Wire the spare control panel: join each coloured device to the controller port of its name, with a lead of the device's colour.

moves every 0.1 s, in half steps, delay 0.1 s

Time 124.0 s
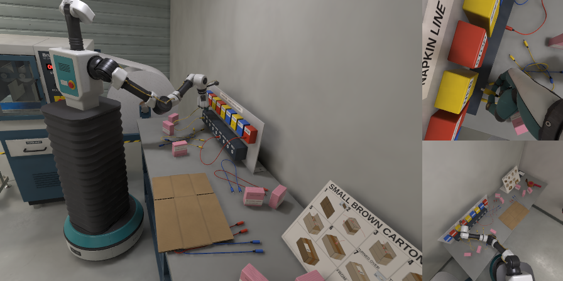C529 R505645640511567573516572432000t519535606i519555608m506544565r490541558l480538554e437624573

R497494498
hold
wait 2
R502496501500498503500
R508496503500494503500
R512496504500494503500
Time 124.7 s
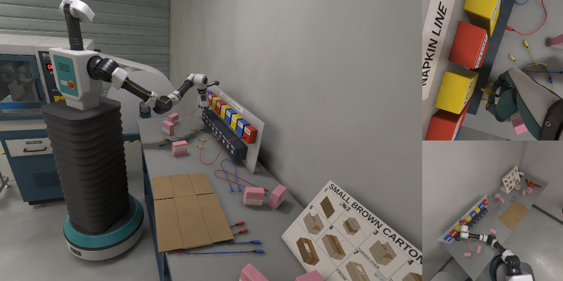C529 R505645640509567574516572432000t519535606i519555608m506544565r490541558l480538554e438624573

R512496504499494502500
R509496505499496502500
R508496503
R506496502
R506496502
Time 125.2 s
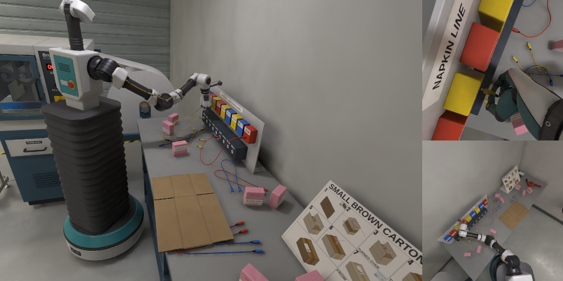C529 R508645642505567574518572433000t519535606i519555608m506544565r490541558l480538554e438621578

R506494502
R506492502
R508490503
R510492503
R513492505
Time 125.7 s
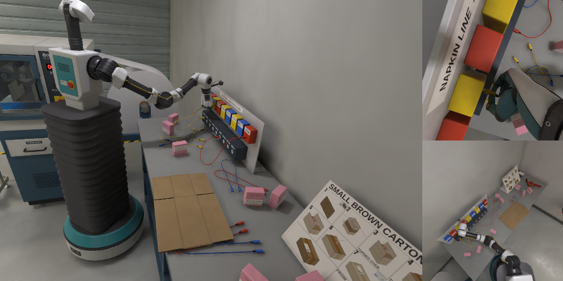C529 R510645642505568573517572432000t518535606i519556608m506544565r490541558l480538554e438619581

R515492507
R517492508
R518492509
hold
hold
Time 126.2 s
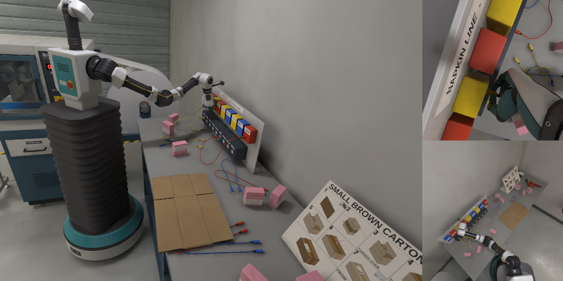C529 R512645643505568573517572432000t516536605i518556608m506544565r490541558l480538554e439617584

hold
R506492505
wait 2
R500492503
R496494499
R493494499
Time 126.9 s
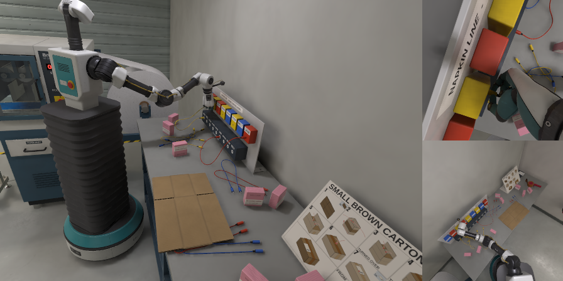C529 R512645643506568573517572433000t516536605i519556608m506544565r490541558l480538554e439617583

R491494498
R491494498
hold
hold
Rt503519487i504479486l499500500
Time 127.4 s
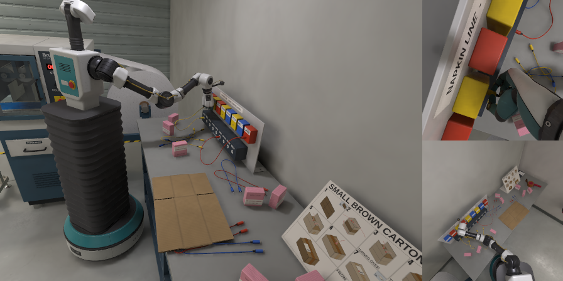C529 R512645643506568574518572433000t517536606i519556608m506544565r490541558l480538554e439619582

R496494499t501506497i501493497l499500500
Rt500499500i500501500l501500500
R494492498501498498500t500497500i500503500l501500500
R488472483504484495500t500495499i500505499r500500501
R477450467505466491500t500489500i499510498m500500504r500500502l500500503
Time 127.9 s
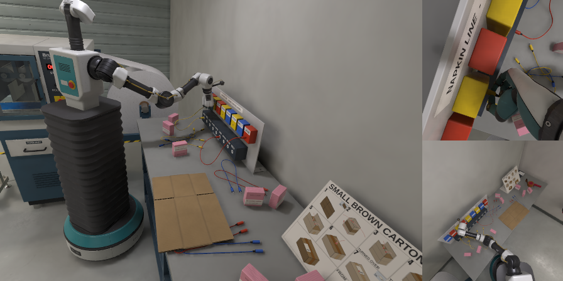C529 R511644643505567574518572433002t517534606i519559609m506544565r490541558l479538554e439619581

R461436459507446485500t500494500i498510498m500500506r500501504
R443440466507430485500i499505499m500500506r500500504
R436450478508422483500i499500500m500500505r499500504l500500502
R439462490510422485500
R440476499511420486500m500500502r500500502
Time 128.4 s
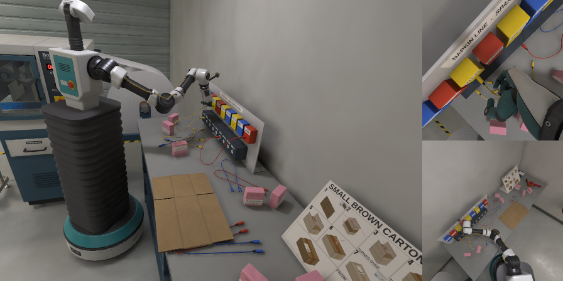C529 R500632635478564573554571454014t518526606i517569607m506543572r490541563l479538557e444615557

R442484503511420486500i500499500r500500502l500501501
R441492504514422485500
R442494503515424487500r500499501
R443498501515428487500r500499501l500501501
R447500499514434485500
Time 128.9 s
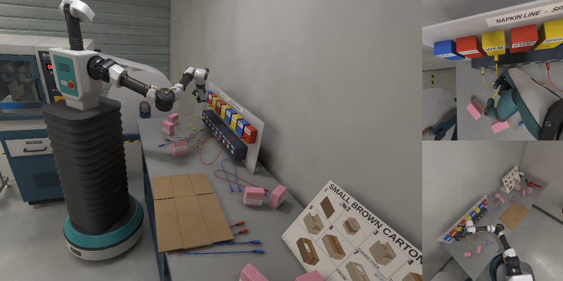C529 R484629635442563551576564509014t518526606i517567607m506543574r490541565l479539559e447604542

R453500499513444487500
R461498498512456491500
R478498498507476495500
R491498498
hold
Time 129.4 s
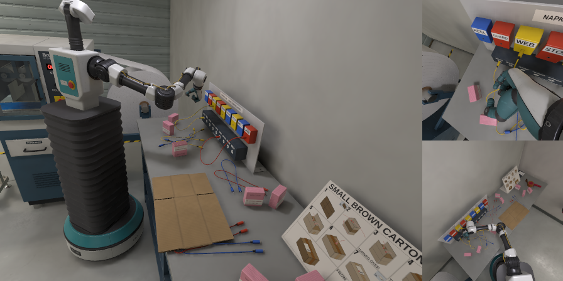C529 R474630633430565529570554547014t518526606i517567607m506543574r490540566l478539560e448600538

R498496499500500500500
hold
hold
B499499499
B495495497
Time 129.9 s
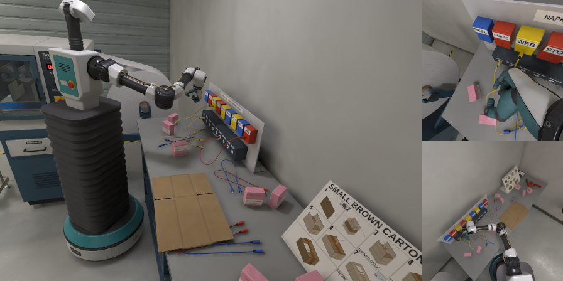C529 R474630633430565529569554548014t518526606i517567607m506543574r490540566l478539560e448600538

B491489495
B486483493
R501498493 B482478490
B478474488
B476472486
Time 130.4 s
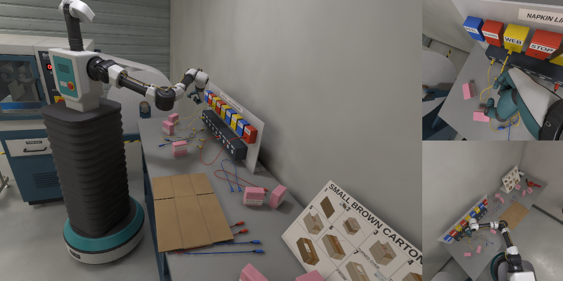C529 R479630623430565530570554546014t518526606i517567607m506543574r490540566l478539560e451599528

B475471486
B475471486
B476472487
B478475488
B482479490
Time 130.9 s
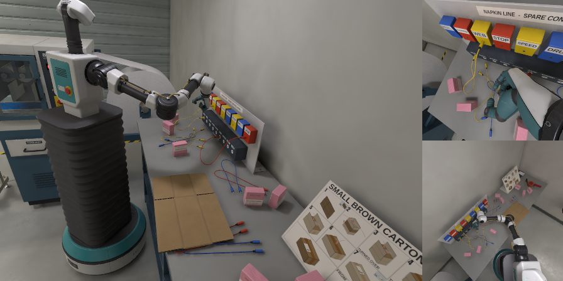C529 R489630596432565534573554543014t518526606i517567607m506543574r490540566l478539560e456600504

B486483492
B490488494
hold
hold
hold
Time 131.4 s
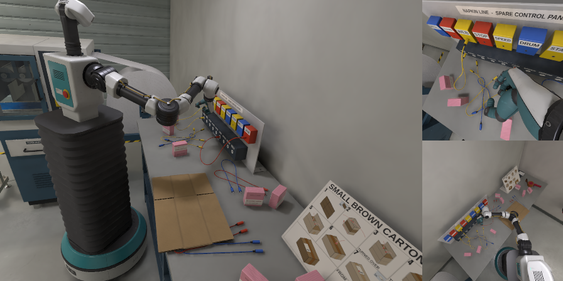C529 R494630582433565536574554541014t518526606i517567607m506543574r490540566l478539560e459600491

hold
hold
hold
hold
hold
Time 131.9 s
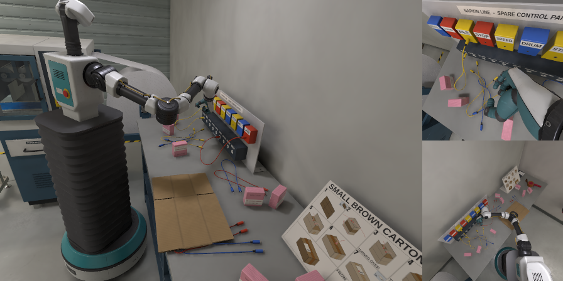C529 R494630583433565536574554541014t518526606i517567607m506543574r490540566l478539560e459600491

hold
hold
hold
R477518500504484498500
R453540499508464493500
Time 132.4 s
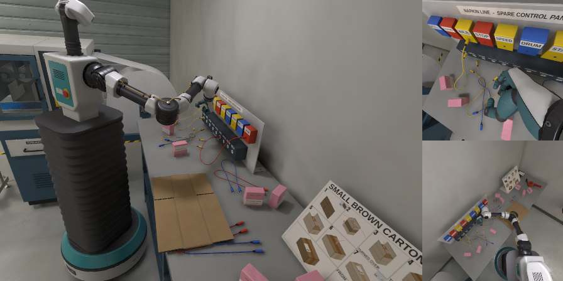C529 R494630583433565536574554541014t518526606i517567607m506543574r490540566l478539560e459600491

R427564496513446490500
R411576494517436488500
R402582489518432486500
R398582484520430488500
R398580478521432486500
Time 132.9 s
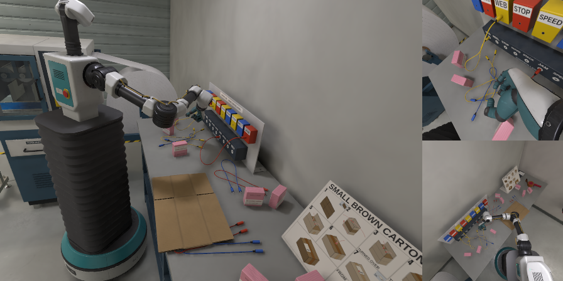C529 R476646581428568511551542575014t518526606i517567607m506543574r490540566l478539560e456603487

R399582474522432484500
R401580471524432486500
R402580469527432485500
R408578471528432484500
R420574476529434482500
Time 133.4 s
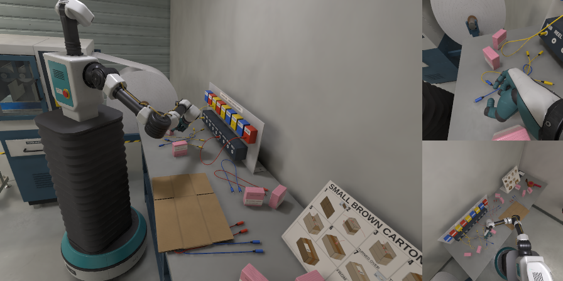C529 R451668573438577485501520598014t518526606i517567607m506543574r490540566l478539560e448616484

R446562488525442484500
R469552501524450486500
R484538510519462489500
R491526511513474493500
R497512508507486495500
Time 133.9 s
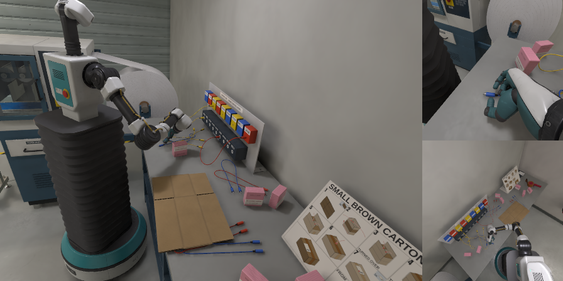C529 R439684570458588478456502590014t518526606i517567607m506543574r490540566l478539560e436635490

hold
hold
R497498500
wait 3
R500498503
hold
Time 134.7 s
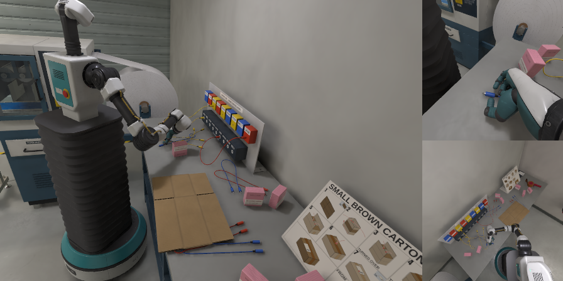C529 R439686571462590478451500587014t518526606i517567607m506543574r490540566l478539560e434638492

hold
hold
R495516506
R493532509
R491534511
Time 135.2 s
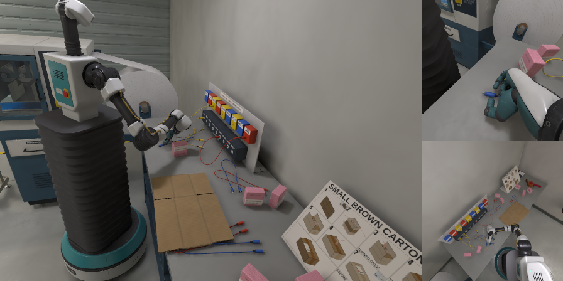C529 R439687571462590478451500587014t518526606i517567607m506543574r490540566l478539560e433639493

R495524509501498498500
R497520508
R495516506
R496510505
R498506503
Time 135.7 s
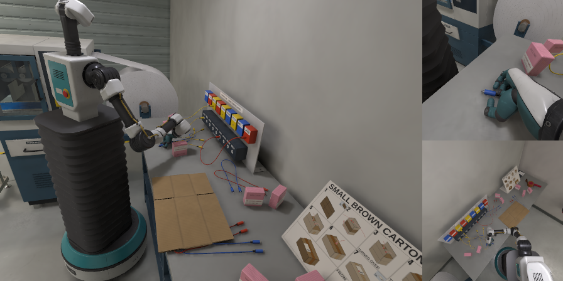C529 R438695573462590478450500587014t518526606i517567607m506543574r490540566l478539560e428644498

hold
Rt499500501
Ri500500501
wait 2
Rt499505501i500495501
Rt499505500i500495500
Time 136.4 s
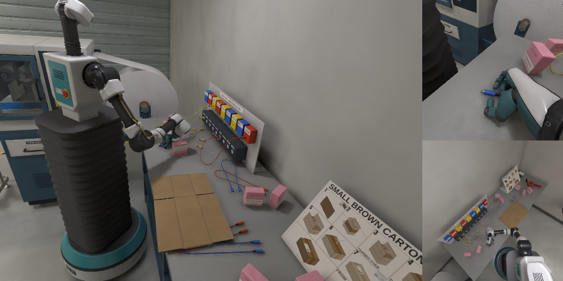C529 R438695574462590478450500587013t518527606i517567608m506543574r490540566l478539560e427645499

hold
Ri501495500
Rt499502500
Rt499498501i500495501
Rt499496500i500495500
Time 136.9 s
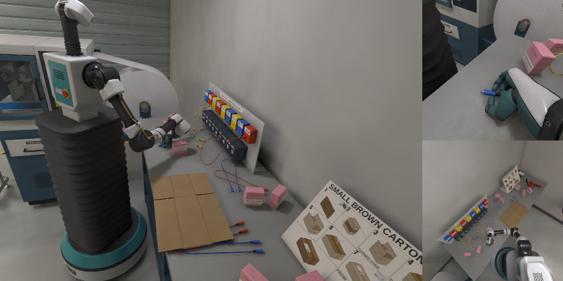C529 R438695574462590479450500587004t518532606i519559608m506543574r490540566l478539560e427645499

Ri500495500
Ri501495500
Rt500499501i501496500
Rt501510497i502492495m500500499r500500499l501500499
Rt502521491i503484487m500500497r500500497l501500497
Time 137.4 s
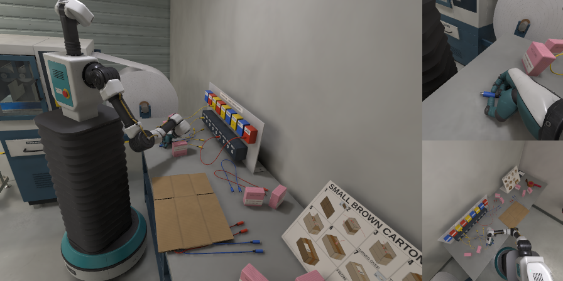C529 R438695574462590479450500586004t518529606i519553608m506543574r490540566l478539560e427645499

Rt503528484i505478480
Rm500500497r500500497l501500497
Rt503527482i506474479m500500497r500500497l501500498
Rm500500497l500500498
Rm500500497r500500497l500500498
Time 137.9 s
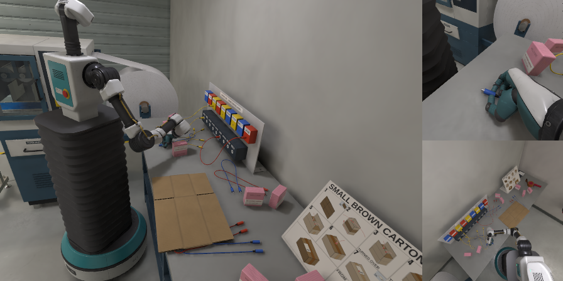C529 R438695574462590479450500586000t519534606i519554608m506544569r490540562l479539555e427645499

hold
Rm500500497r500501497l500501498
Rt502525481l501499500
hold
Rr500500499
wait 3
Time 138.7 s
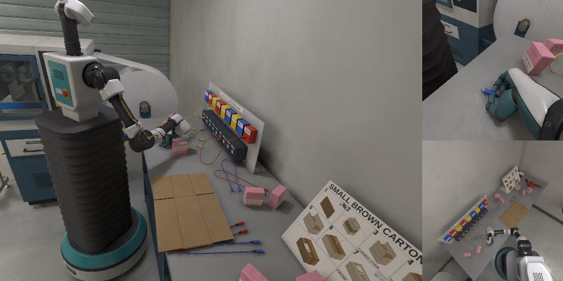C529 R438695574462590479450499586000t519535606i519555608m506544565r490540558l479539554e427645498

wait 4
R499482502493506512500
R500460503489512524500
R513428515488516529500
R526406525487516526500
R535394533490514523500
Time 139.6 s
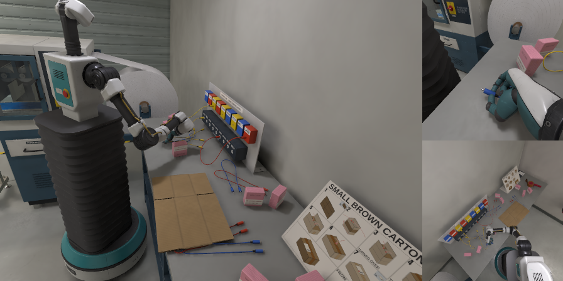C529 R439685575447582476457498590000t519535606i519555608m506544565r490540558l479539554e432642499

R537392534494512518500
R536390536495510516500
R533392533493508515500
R531390529493508515500
R527390527495510513500
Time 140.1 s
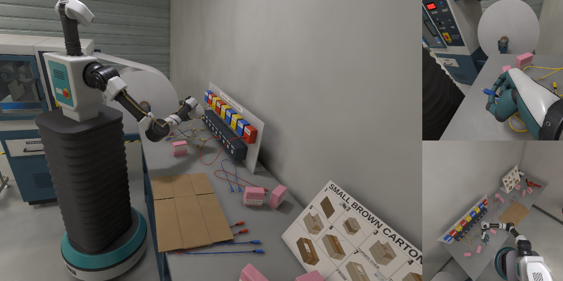C529 R448658584433571477466499594000t519535606i519555609m506544565r490540558l479539554e445632506

R524388524495510513500
R520388520495508513500
R516384518496508515500
R515384514496508515500
R511384511495508513500
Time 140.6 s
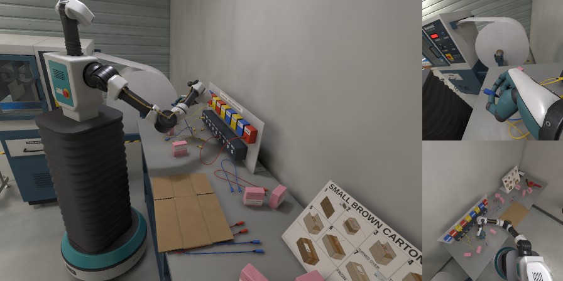C529 R454629589424561480474499597000t519535606i519555609m506544565r490540558l479539554e453622513

R505382509493508515500
R502382507493508515500
R499384504495508513500
R496382499495508513500
R492382497495508513500
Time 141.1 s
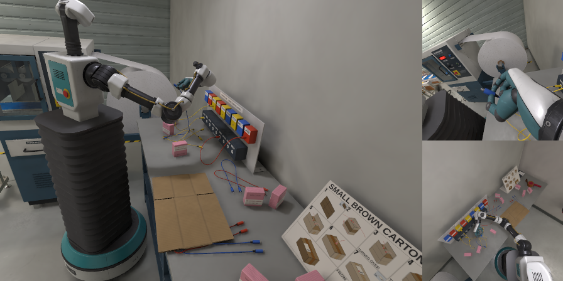C529 R455599591415551483481502598000t519535606i519555609m506544565r490540558l479539554e459612518

R491382495495506513500
R488382496493506515500
R484384495495508516500
R481382495495508516500
R481384495493506515500
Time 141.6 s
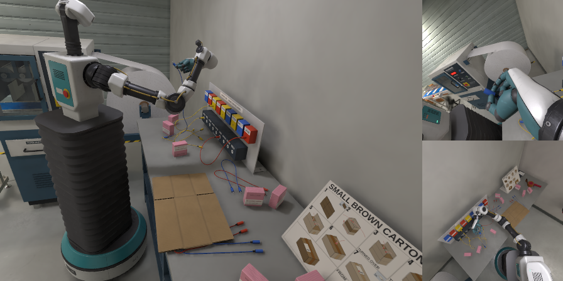C529 R453569590409539486487505599000t519535606i519555609m506544565r490540558l479539554e463602522

R478384496492506517500
R477386497492508517500
R477386497492508517500
R475384496489508517500
R475384496488508519500
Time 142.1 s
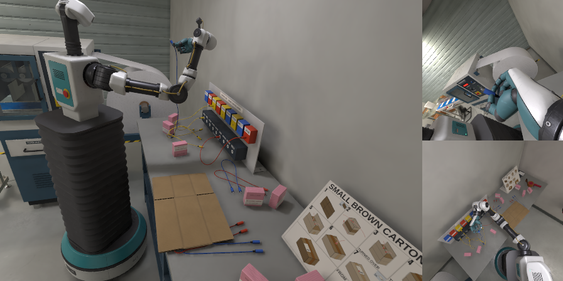C529 R448540590404525490492510599000t519535606i519555609m506544565r490540558l479539554e465591531

R474392497485508519500
R474404497485508519500
R474424500482506519500
R479444501481504518500
R486470502487504510500
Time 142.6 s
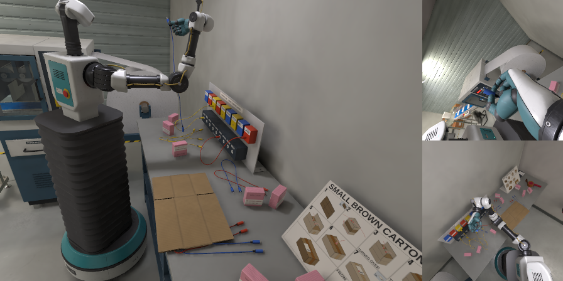C529 R443516589400508494496523597000t519535606i519555609m506544565r490540558l479539554e464579541

R492488501495502503500
R496496499
hold
hold
hold
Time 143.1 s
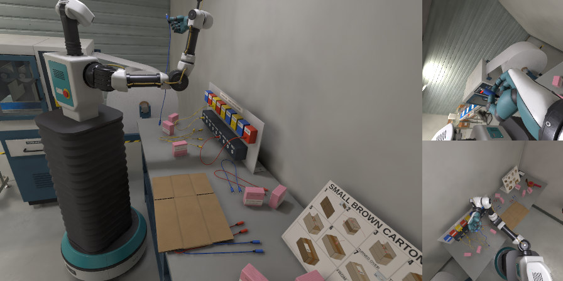C529 R442513590400504495496527596000t519535606i519555609m506544565r490540558l479539554e463577542

hold
R494498498
R492498497
R494496498
hold
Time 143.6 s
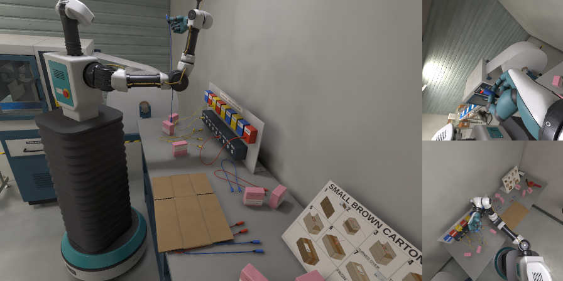C529 R441514589400504495496527596000t519535606i519555609m506544565r490540558l479539554e463577542

R496496499
hold
hold
hold
hold
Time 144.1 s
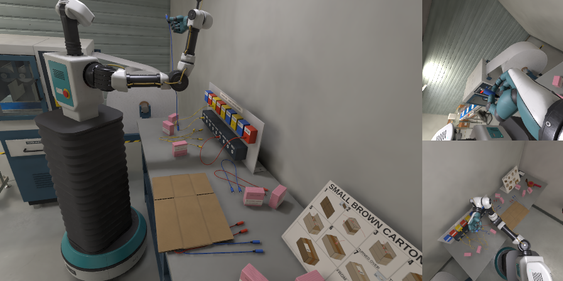C529 R441513589400504495496527596000t519535606i519555609m506544565r490540558l479539554e463577542

hold
hold
hold
hold
hold
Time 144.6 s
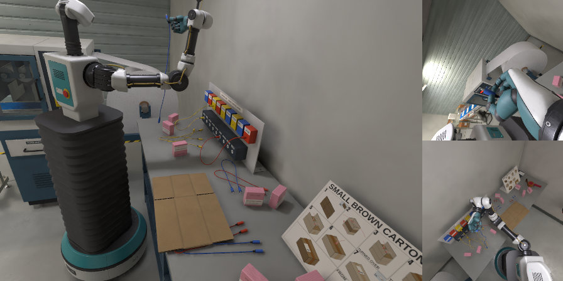C529 R442513589400504495496527596000t519535606i519555609m506544565r490540558l479539554e463577542

hold
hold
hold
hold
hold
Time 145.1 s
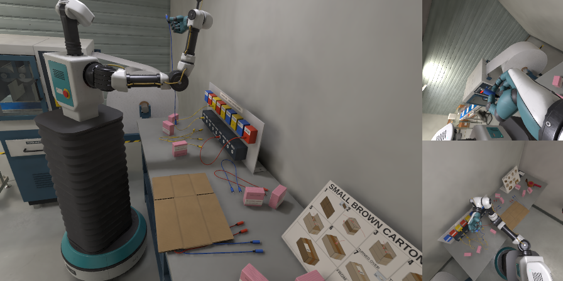C529 R442513589400504495496527596000t519535606i519555609m506544565r490540558l479539554e463577542

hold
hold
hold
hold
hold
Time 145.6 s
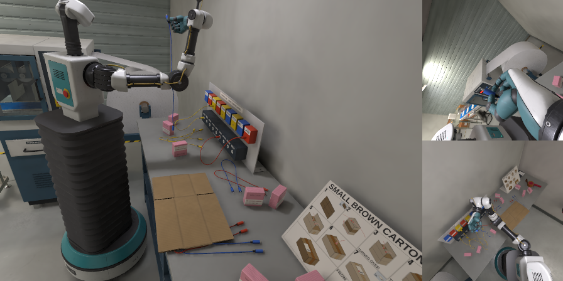C529 R442513589400504495496527596000t519535606i519555609m506544565r490540558l479539554e463577542

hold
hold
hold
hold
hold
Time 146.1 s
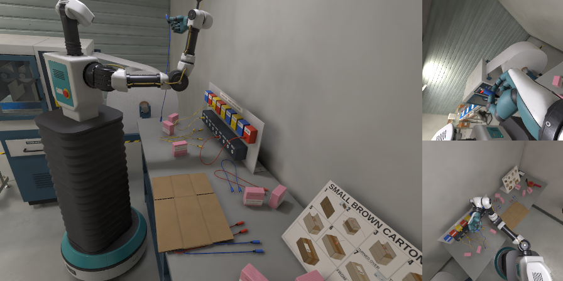C529 R441513589400504495496527596000t519535606i519555609m506544565r490540558l479539554e463577542

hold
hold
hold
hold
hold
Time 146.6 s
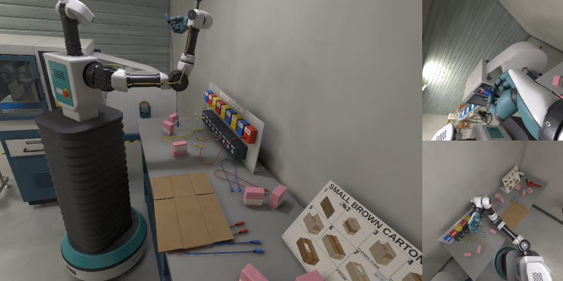C529 R442513589400504495496527596000t519535606i519555609m506544565r490540558l479539554e463577542

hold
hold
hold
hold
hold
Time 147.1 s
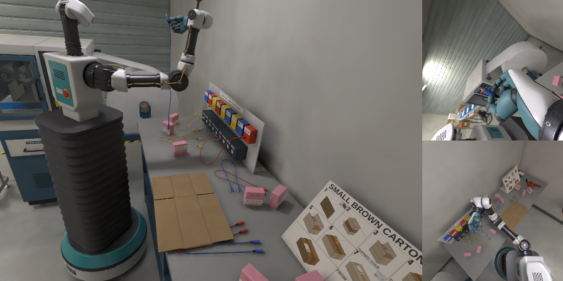C529 R442513589400504495496527596000t519535606i519555609m506544565r490540558l479539554e463577542

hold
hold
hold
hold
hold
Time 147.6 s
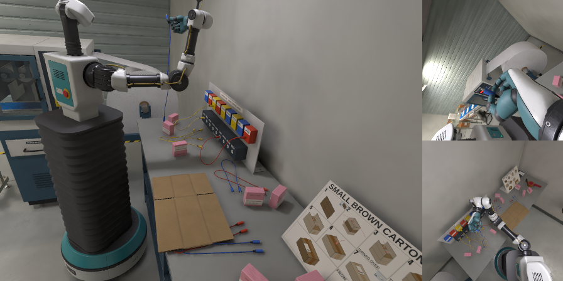C529 R442513589400504495496527596000t519535606i519555609m506544565r490540558l479539554e463577542

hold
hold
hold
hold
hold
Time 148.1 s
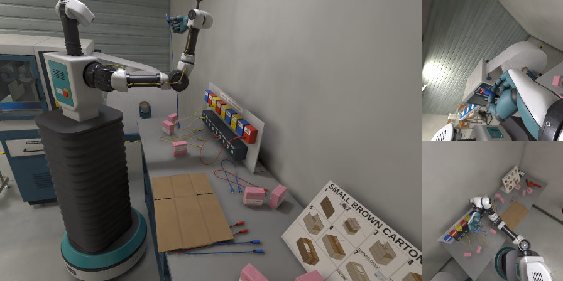C529 R442513589400504495496527596000t519535606i519555609m506544565r490540558l479539554e463577542

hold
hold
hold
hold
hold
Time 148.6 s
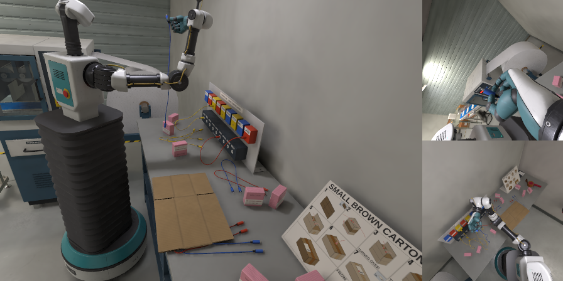C529 R442513589400504495496527596000t519535606i519555609m506544565r490540558l479539554e463577542

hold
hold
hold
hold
R485490503487502507500
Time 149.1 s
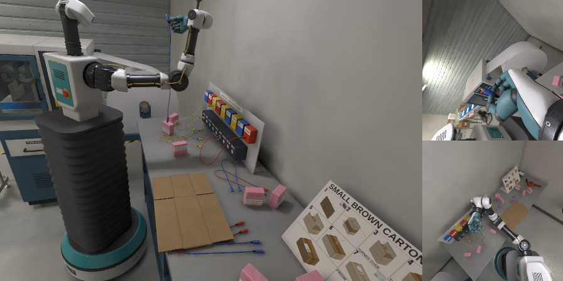C529 R442513589400504495496527596000t519535606i519555609m506544565r490540558l479539554e463577542

R475488509472502513500
R463506512458502518500
R457534512450500519500
R461570510446498516500
R472598506450498512500
